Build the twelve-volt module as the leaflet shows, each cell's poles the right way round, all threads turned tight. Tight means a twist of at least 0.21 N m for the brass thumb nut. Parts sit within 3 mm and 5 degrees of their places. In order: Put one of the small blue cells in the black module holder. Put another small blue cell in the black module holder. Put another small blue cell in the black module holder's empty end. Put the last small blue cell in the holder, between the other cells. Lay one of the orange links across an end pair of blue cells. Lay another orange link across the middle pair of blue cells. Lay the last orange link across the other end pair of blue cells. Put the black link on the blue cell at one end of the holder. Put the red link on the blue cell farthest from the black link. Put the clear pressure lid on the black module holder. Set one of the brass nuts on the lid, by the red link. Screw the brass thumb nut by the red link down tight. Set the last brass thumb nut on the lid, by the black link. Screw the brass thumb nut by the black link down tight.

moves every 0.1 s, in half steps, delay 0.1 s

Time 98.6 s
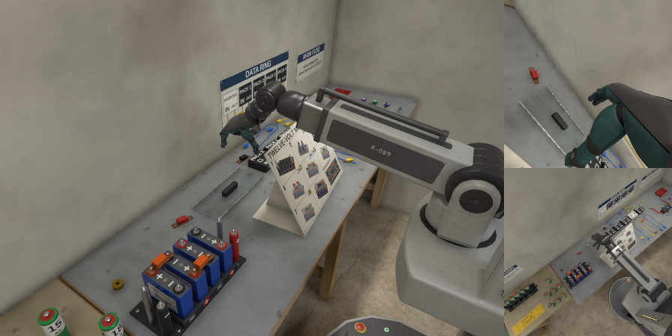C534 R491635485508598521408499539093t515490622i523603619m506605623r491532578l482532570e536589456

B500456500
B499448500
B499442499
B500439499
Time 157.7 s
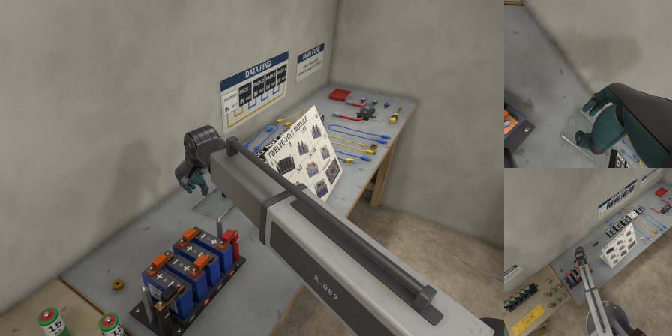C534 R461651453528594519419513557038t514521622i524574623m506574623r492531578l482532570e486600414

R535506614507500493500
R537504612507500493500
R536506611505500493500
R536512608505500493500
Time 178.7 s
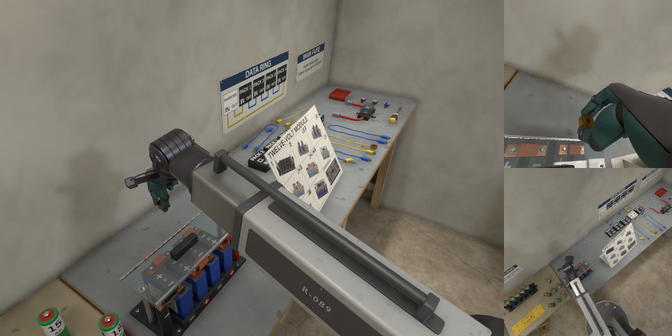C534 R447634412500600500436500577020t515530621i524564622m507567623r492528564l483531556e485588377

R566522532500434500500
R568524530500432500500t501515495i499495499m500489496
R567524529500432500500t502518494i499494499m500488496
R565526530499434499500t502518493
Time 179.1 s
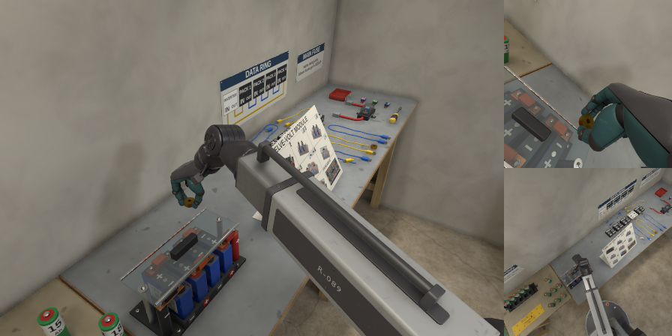C534 R464639420499600500405499530020t515531621i523564622m506567623r492528564l483531556e503592392

R562530530499434499500
R560532527499432499500t501516494
R546536521499440499500t500514495m500489495
R525544513499452499500t500513496i499495499m500489496
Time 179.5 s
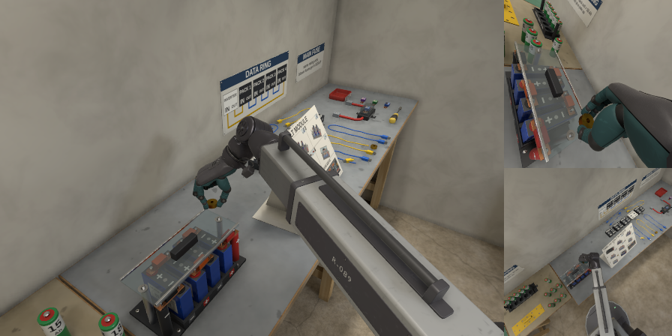C534 R475646425499600500401499488020t516531621i524564623m506567623r492528564l483531556e513598409

R507536505499468499500t500512496m500490496
Ri499496499
R500504500t500510497i499497499m500492497
R500500500500500497500t500508498i499499500m500493498
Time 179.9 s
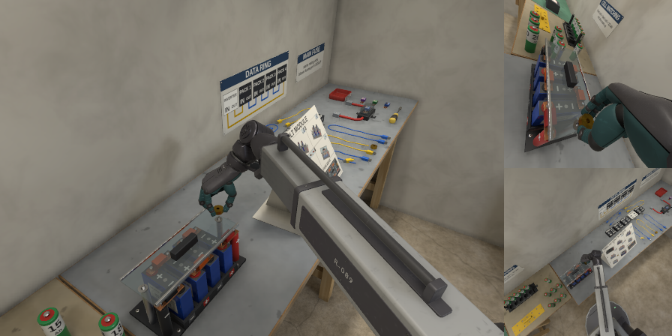C534 R476651425499600500403499474020t515530621i523564622m506567623r492528564l483531556e513602414

R499500501
R497500500500500500500t500509497i500498499m500492497
Ri500497499
Rt500508497i500498499m500493497
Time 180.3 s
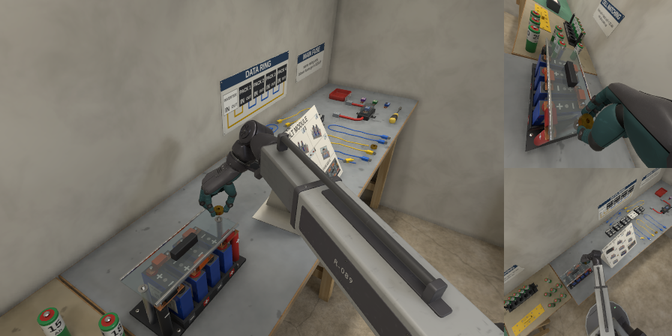C534 R476651425500600500403500474021t515530621i523565622m506567623r492528564l483531556e512601414

R499500501t500509497m500493497
Rt500512496i499496499m500491497
Rt500515495i499495499m500490496
R497508500t501516495i499494499
R497514500m499489496
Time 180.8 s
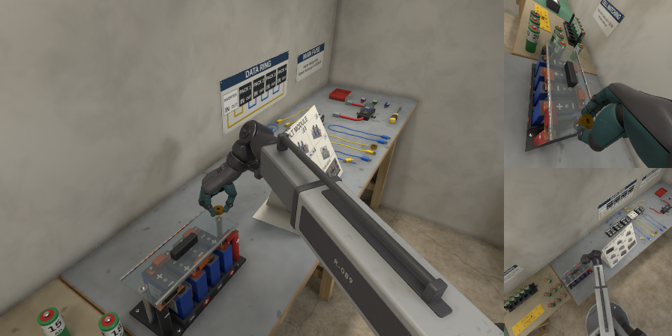C534 R476651425500600500403500474020t515530621i523564622m507567622r492528564l483531556e512602414

R497512500
Rt501515495i499495499
Rt500514495m500490496
Rt500513496i499496499
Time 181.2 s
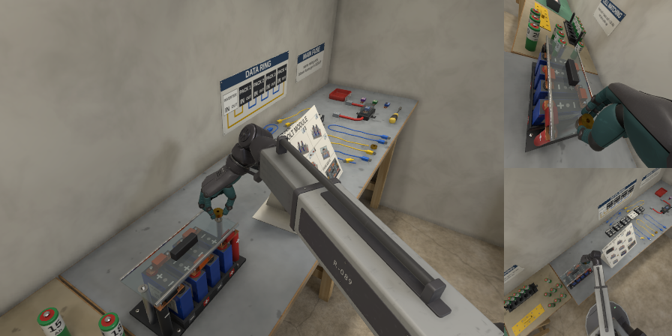C534 R476653425500600500403500474020t515530621i523564622m506567623r492528564l483531556e512603414

Rt500512496m500491497
hold
hold
R500506500
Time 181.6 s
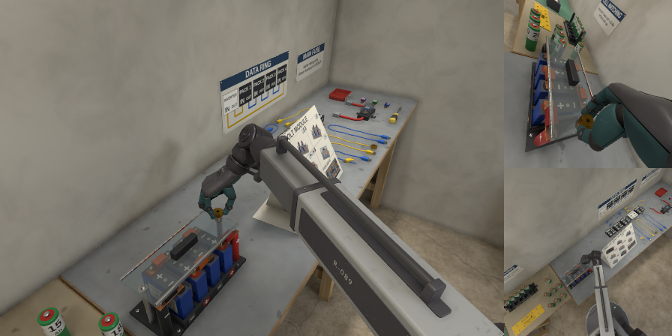C534 R476653425500600500403500474020t515530621i523565622m506567623r492528564l483531556e512603414

R503510500
R501510501
R499508501
hold
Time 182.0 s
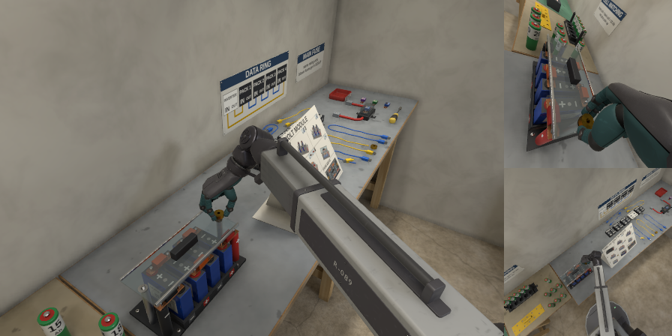C534 R476655425500600500403500474021t515530621i523565622m506567623r492528564l483531556e512605413

R499502501
R499504501i500497499
Ri500496499
Rt500515495i500495499m500489496
Rt500518493i499493498m500487495
Rt501520493
hold
R499502501500504500500i499493499m499487495
R499502501500528500500t501520492m499486495
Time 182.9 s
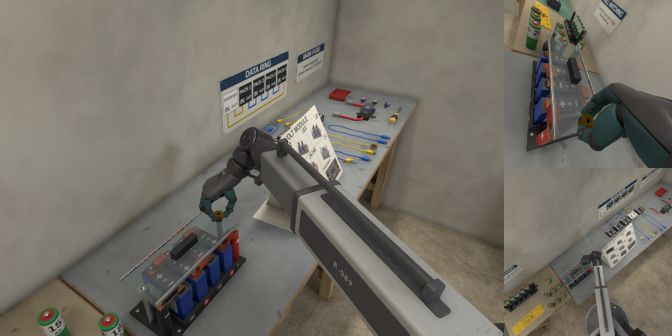C534 R476655425500600500403500474020t515530621i523564622m507567622r492528564l483531556e513605413

R497502503500558500500
R496502501501582499500t501519493m500487495
R496504504501598499500t500517494i499494499m500488496
R496502504500602500500t500516495i499496499m500489496
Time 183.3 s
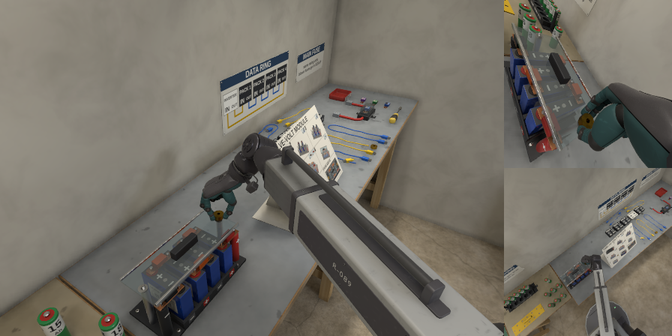C534 R476655425500600500403501522020t516530621i524564623m506567623r492528564l483531556e514605398

R496502504501604499500t499514495m499490496
R497502506503606500500t499512496i499497499m499491497
R497502506503602500500t499511496i499498499m499492497
R500502506501602499500
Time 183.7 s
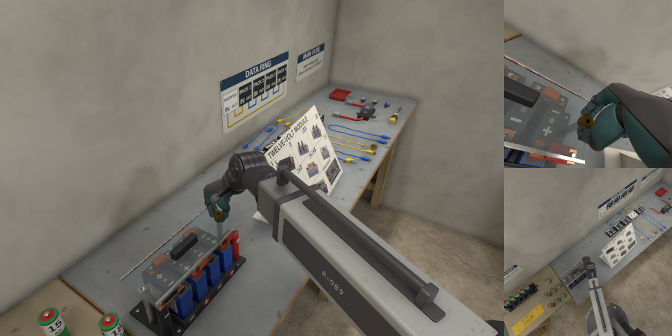C534 R475655425500600499447501585020t515529621i523564622m506566622r492528564l483531556e505605383

R500500506501604499500t500514496m500491497
R500500506503604497500t501518494i499495499m500489496
R501500504501604499500t501522492i499493499m500488495
R503500503501604499500
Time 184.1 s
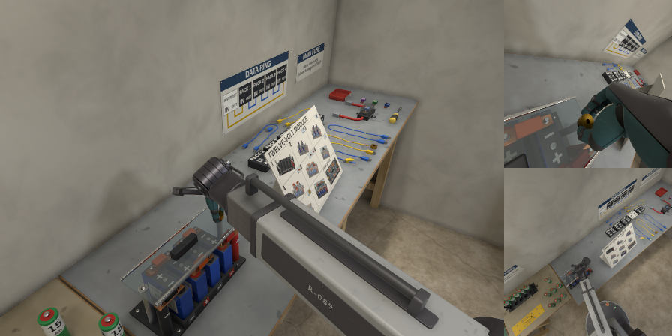C534 R475655426499600500522501597020t515529621i523564622m507566622r492528564l483531556e487605380

R503500503500604497500
R503500503499602499500t501519493i499494499m499488496
R504500502499602499500t500517494i499496499m499489496
R503500500499588499500t500516495i500497499m499490497
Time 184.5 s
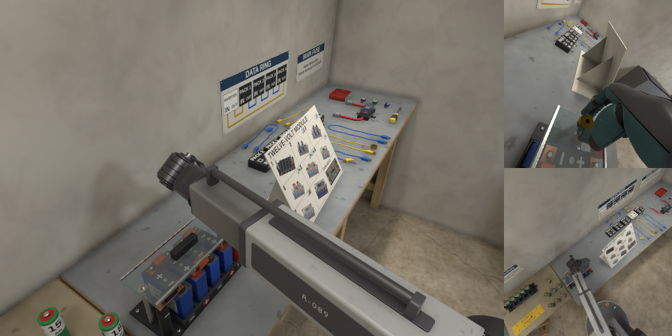C534 R475655426499600501590500545020t515529622i523563623m507566623r492528564l483531556e470605393

R503500500499570499500t500514495i500498499m499492497
R503500500497540500500t500512496
R501500499497514500500i499499500m500493497
R501500499t500514496i499498500m500492497
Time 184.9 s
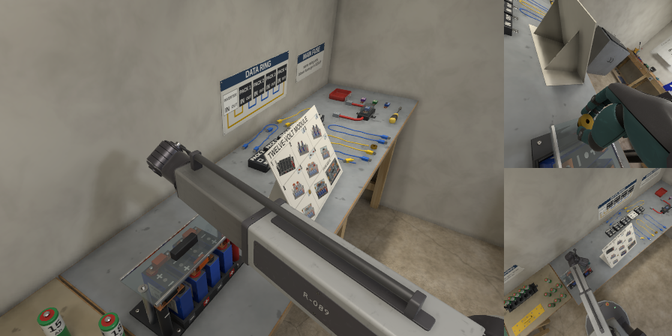C534 R476655426500600501599500512021t515529622i524564622m506566623r492528564l483531556e466605401

Rt500516495i499497500m500491497
Rt500512496i500497499m500493497
R501500499499498501500t500504499i500499500m500498499r500500499
R501500499499494501500t500499500i500501500m500501500r500500501l499500500
R500500500499486501500r499500500l500500499
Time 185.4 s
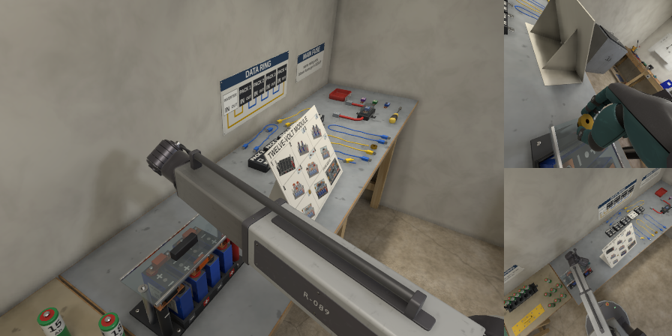C534 R476655426500600501599500513022t516528622i524564623m507566623r493528564l483531556e466605400

R500502500497476500500t500499500i500502500m500501500r500500499l501500500
R500502500500456500500m500501500r500500499l501500500
R499500501500434500500t499497500i500504500m500503500
R497500500499410501500t499497499m500504500
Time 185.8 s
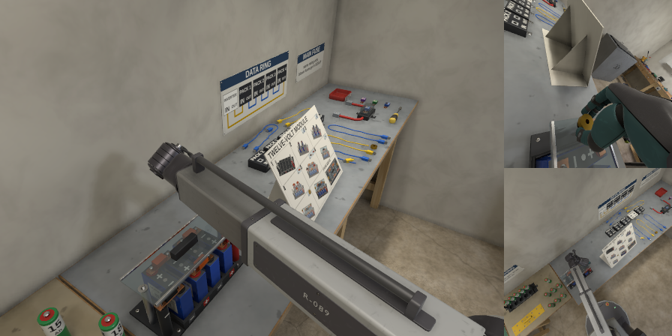C534 R476655426500600500592500538026t516526622i523566623m507568623r492528564l483531556e470605393

R497500500499394501500t499497499
R497500500500386500500i500502500r500500503l500499503
R497500500501386501500t500499500i500502500r499501506l499500508
R497502500501386501500i500502500l499500507
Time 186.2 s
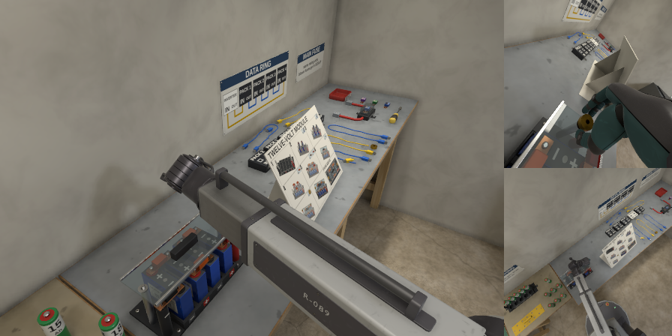C534 R475655426501600499527501596033t515523621i523570623m507571623r492528567l483530558e487605381

R499502499501386501500t500500501m500501500r499502509l499502510
R499500499500386503500i500501500
R500498500500386503500r500502506
R500498500500386503500
